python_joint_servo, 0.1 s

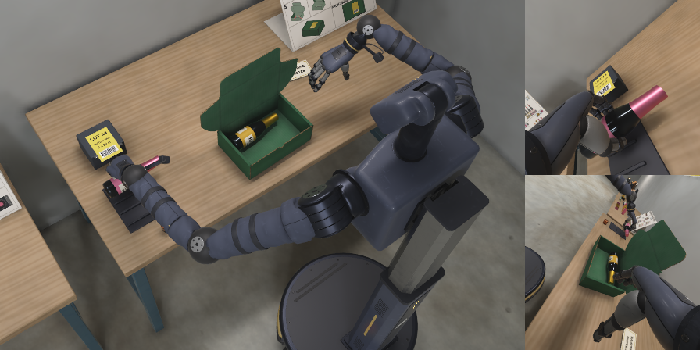R joints 40 47 -33 97 88 -80 -48, 512 -219 983, 1 3 -100, 20 98 3, 96, tips 15 -12 123, 21 106 124, 4 106 126, -12 106 122, -28 104 102. L joints 38 46 -33 59 60 -41 -7, 659 470 861, 11 0 -99, -99 3 -11, 48, tips 17 -15 124, 20 -78 125, 4 -77 125, -12 -77 122, -27 -74 109. Torso joints 765. Base. Camera -336 769 2502, 39 -34 -86, -60 -80 4
right.servo_j([0.691, 0.821, -0.580, 1.692, 1.532, -1.405, -0.835])
right.gripper.move(0.096)
right.move_thumb(0.015, -0.012, 0.123)
right.move_index(0.021, 0.106, 0.124)
right.move_middle(0.004, 0.106, 0.126)
right.move_ring(-0.012, 0.106, 0.122)
right.move_little(-0.028, 0.104, 0.102)
left.servo_j([0.664, 0.809, -0.581, 1.026, 1.050, -0.713, -0.129])
left.gripper.move(0.048)
left.move_thumb(0.017, -0.015, 0.124)
left.move_index(0.020, -0.078, 0.125)
left.move_middle(0.004, -0.077, 0.125)
left.move_ring(-0.012, -0.077, 0.122)
left.move_little(-0.027, -0.074, 0.109)
torso.move(0.765)
base.move(0.000, 0.000, 0.000)

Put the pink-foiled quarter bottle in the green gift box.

right.servo_j([0.690, 0.822, -0.579, 1.692, 1.533, -1.404, -0.836])
left.servo_j([0.618, 0.864, -0.601, 1.263, 0.916, -0.817, 0.125])
left.gripper.move(0.033)
left.move_thumb(0.017, -0.053, 0.113)
left.move_index(0.020, -0.057, 0.120)
left.move_middle(0.005, -0.065, 0.122)
left.move_ring(-0.013, -0.072, 0.121)
left.move_little(-0.027, -0.072, 0.109)
